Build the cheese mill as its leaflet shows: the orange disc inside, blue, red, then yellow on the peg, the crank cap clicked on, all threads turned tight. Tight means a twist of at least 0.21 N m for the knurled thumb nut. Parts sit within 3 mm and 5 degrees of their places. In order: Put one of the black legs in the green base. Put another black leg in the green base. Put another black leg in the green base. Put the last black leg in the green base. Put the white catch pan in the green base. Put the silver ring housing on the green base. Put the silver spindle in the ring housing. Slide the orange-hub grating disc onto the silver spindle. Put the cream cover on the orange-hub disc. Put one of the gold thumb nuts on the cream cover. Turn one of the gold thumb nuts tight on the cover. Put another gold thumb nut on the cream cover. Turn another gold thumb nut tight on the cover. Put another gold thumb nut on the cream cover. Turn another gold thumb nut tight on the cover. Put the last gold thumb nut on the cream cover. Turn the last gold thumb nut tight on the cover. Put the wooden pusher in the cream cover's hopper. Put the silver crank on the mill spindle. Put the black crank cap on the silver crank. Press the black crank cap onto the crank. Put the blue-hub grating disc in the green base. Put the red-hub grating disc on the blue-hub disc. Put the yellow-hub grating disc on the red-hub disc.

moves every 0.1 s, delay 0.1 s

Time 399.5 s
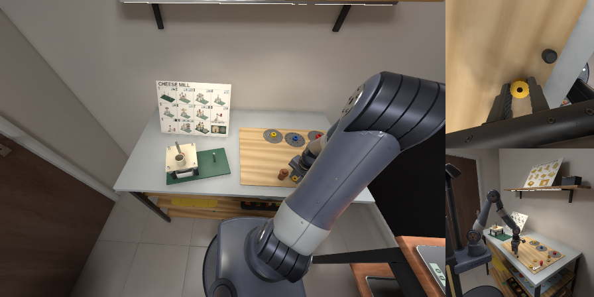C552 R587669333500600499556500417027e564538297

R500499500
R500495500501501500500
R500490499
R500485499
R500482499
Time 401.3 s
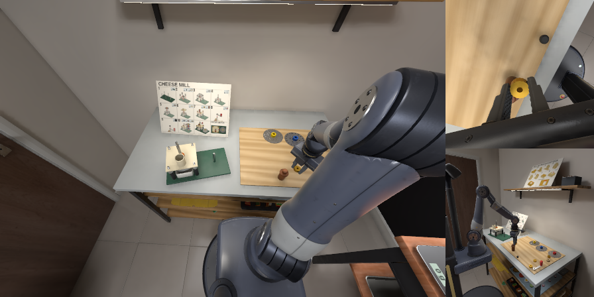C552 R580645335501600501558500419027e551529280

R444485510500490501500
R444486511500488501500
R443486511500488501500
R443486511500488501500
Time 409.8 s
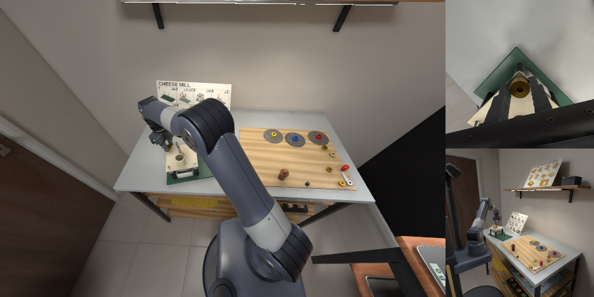C552 R434644361500600500510500600034e492556306

R501499499500444500500
R501499499500445500500
R501499500500447500500
R501499500500446500500
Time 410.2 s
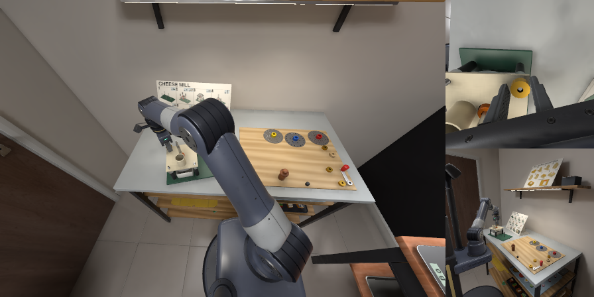C552 R434644361500600500440500580034e492555306

R501499499500445500500
R501499499500445500500
R501499499501445500500
R501500499501446500500
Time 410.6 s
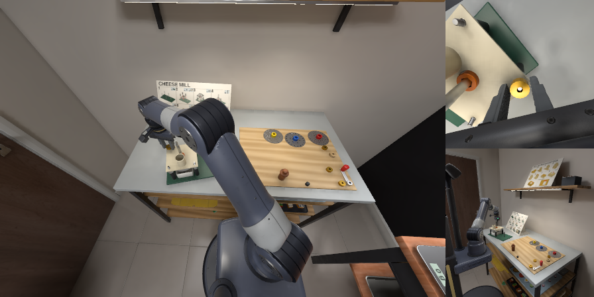C552 R434644361500600500400500510034e492556306

R501499499500446500500
R501499500500446499500
R501499500500445500500
R501499499500446500500
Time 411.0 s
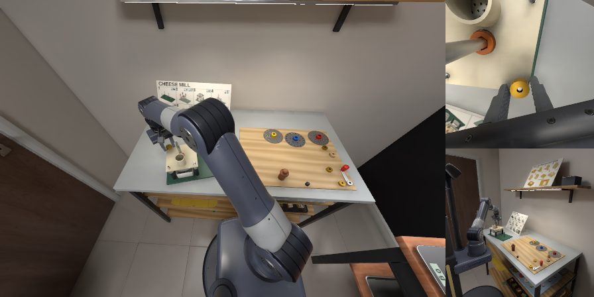C552 R434644361500600500426500433034e492555306

R501499499500446500500
R501499499500446500500
R501499499501446500500
R501499499501445500500
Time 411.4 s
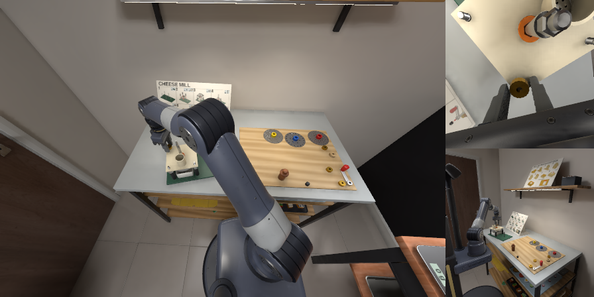C552 R434644361500600500510500401034e492555306

R500499499500446500500
R501499500500446500500
R501499500501446500500
R501499499501445500500
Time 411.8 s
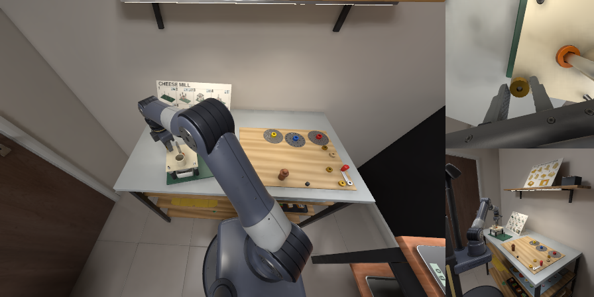C552 R434644361499600500580500440034e492555306

R501499499500445499500
R501499499500445499500
R501500499500446500500
R501499499500453500487
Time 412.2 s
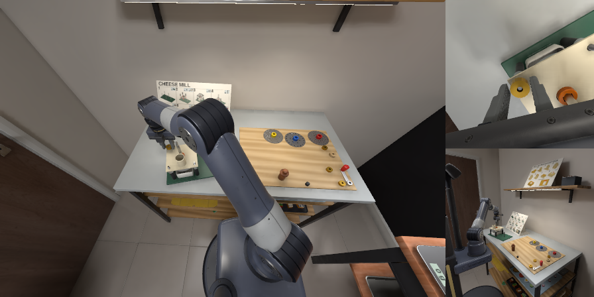C552 R434644361500600500598500519034e492556306

R501499500500492500500
R501499499500533501500
R501500498500551501500
R501500499500555500500
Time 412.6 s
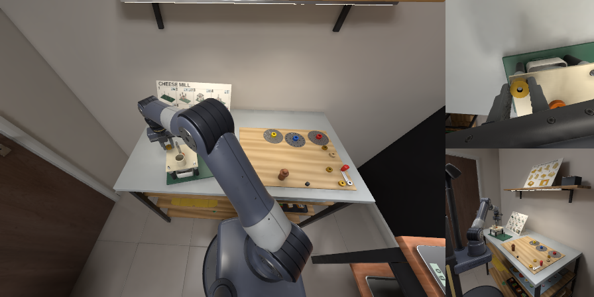C552 R434644361500600500599500513027e492555306

R501500499500554500500
R501500499500555501490
R501500499500555501500
R501500499500554500500
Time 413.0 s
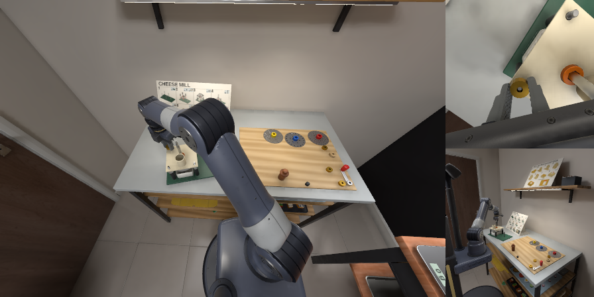C552 R434644361500600501583500444027e492555306

R501500499500555500500
R501500499500554501500
R500500499500554501500
R501500499500555501500
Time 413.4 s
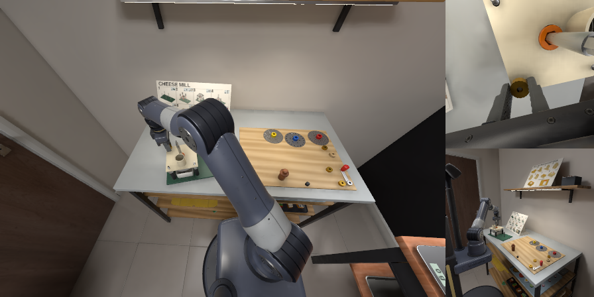C552 R434644361500600501514500401027e492556306

R501500499500555501500
R501500499500555501500
R501500499500554500500
R501500499500555500500
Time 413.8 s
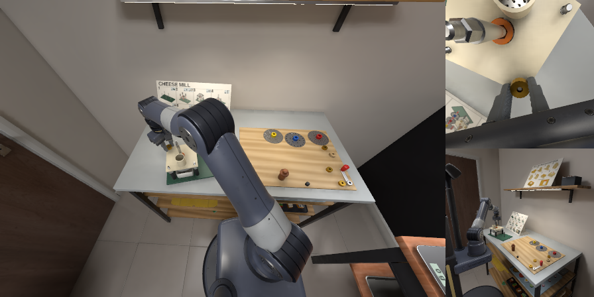C552 R434644361500600501437500423027e492555306

R501500499500555501500
R501500499500555501500
R501500499500556501500
R501500499500555501500
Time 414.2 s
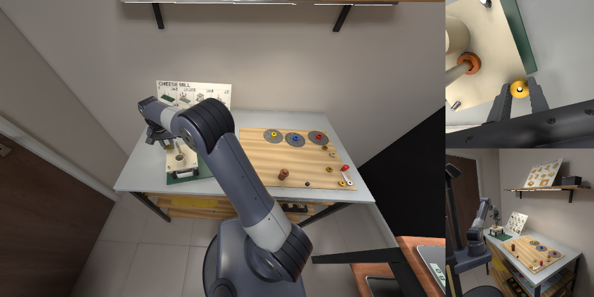C552 R434644361500600501400500506027e492555306

R501500499500554501500
R501500499499555501500
R501500499499554501500
R501500499500555500500
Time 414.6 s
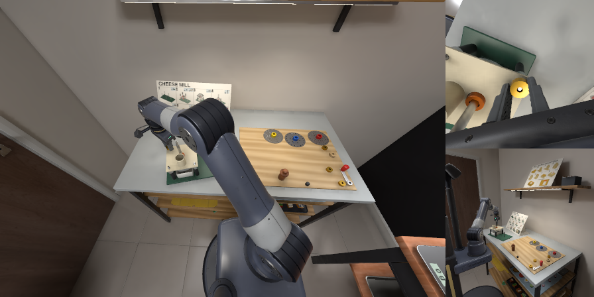C552 R434644361500600500429500571027e492556306

R501500499500555500500
R501500499500555500500
R501500499500554500500
R501500499500550501500
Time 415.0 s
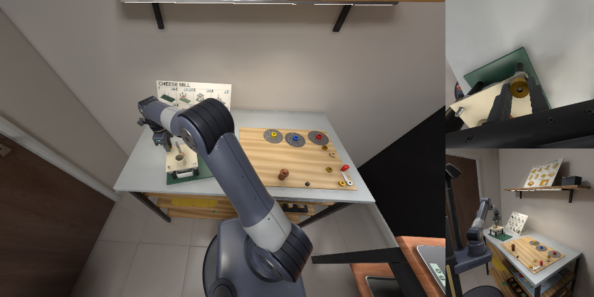C552 R434644361500600500506500600027e492556306

R501500499500531501500
R501499499500512500500
hold
hold
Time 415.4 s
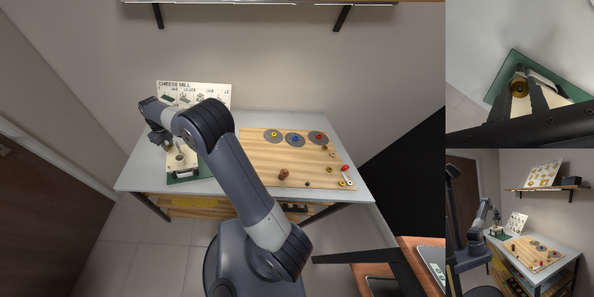C552 R434644361500600500552500586027e492556306

R501499499500476500510
R501499499500453500507
R501499499500446500500
R501499499500445500500
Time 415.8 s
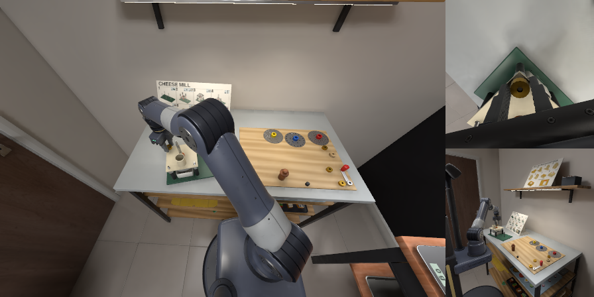C552 R434644361500600500520500598034e492556306

R501499499501446500500
R501499499501446500500
R501499499500445500500
R501499500500445500500
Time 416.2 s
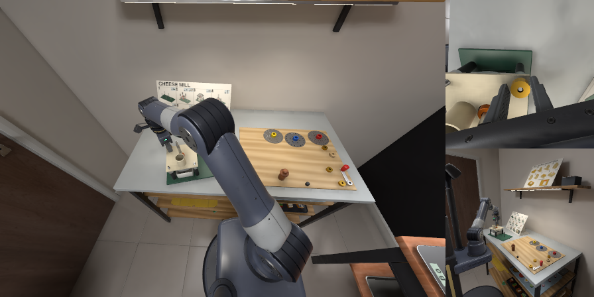C552 R434644361500600501441499580034e492555306

R501499500500445500500
R501499499500446499500
R501500499500445499500
R501499499500445500500
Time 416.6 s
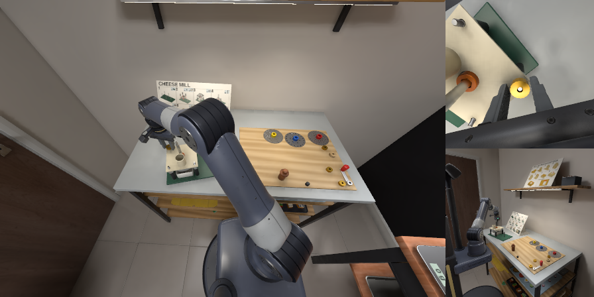C552 R434644361500600500401500511034e492556306

R501499500500445500500
R501499500500446500500
R501499499500445500500
R501499499500446500500
